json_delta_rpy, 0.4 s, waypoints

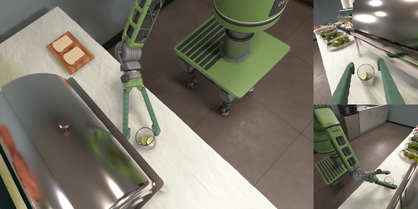R 188 -845 132, 66 -49 -57, -60 -80 1, 98. Camera 507 -902 927, -41 21 -89, 66 74 -14

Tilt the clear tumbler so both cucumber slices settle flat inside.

{"arm": {"position": {"x": 2.4, "y": 4.9, "z": -2.2}, "rotation": {"roll": -4.1, "pitch": -5.9, "yaw": 1.0}, "grip": 0.72}}
